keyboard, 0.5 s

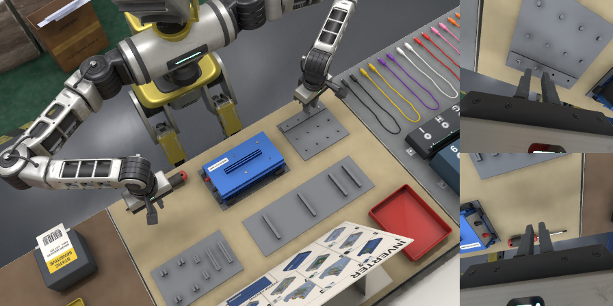R -263 1035 388, 0 100 0, -85 0 -53, 11. L 170 1104 726, 0 100 0, -74 0 -68, 20. Base. Camera 1155, -6 89 46, 100 7 0

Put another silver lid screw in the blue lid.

L> f5
